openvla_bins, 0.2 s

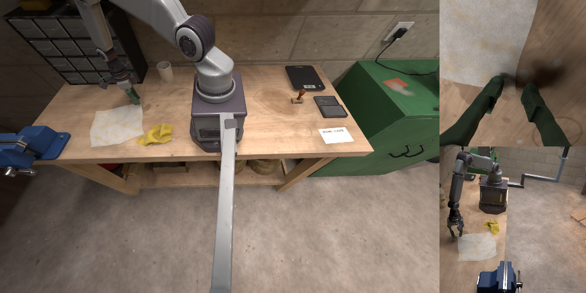R -413 -233 724, 0 51 86, -33 -81 48, 26. Camera 1410, 0 -51 -86

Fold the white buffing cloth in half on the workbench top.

128 130 131 128 128 128 66
